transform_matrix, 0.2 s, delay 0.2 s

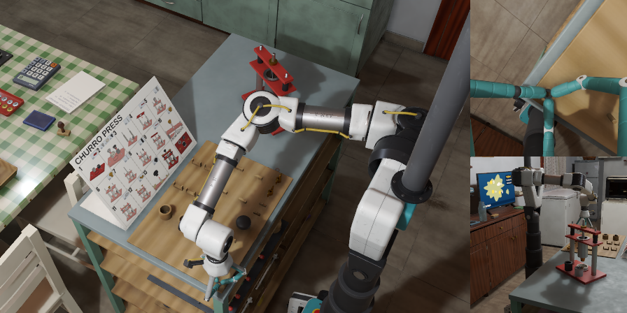R 356 216 -12, 0 0 -100, 14 -99 0, 9, tips 0 -11 167, 9 5 168, -10 6 168. Base. Camera -22 767 1461, 31 -54 -78, -87 -50 0
matrix: 0.991 0.136 0.000 0.356 0.136 -0.991 0.002 0.216 0.000 -0.002 -1.000 -0.012; gripper: 0.009; thumb: 0.000 -0.011 0.167; index: 0.009 0.005 0.168; middle: -0.010 0.006 0.168
base: 0.000 0.000 0.000

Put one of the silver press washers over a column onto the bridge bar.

matrix: 0.991 0.136 0.000 0.357 0.136 -0.991 0.003 0.216 0.000 -0.003 -1.000 0.006; gripper: 0.000; thumb: 0.000 -0.007 0.165; index: 0.004 0.003 0.165; middle: -0.003 0.002 0.165
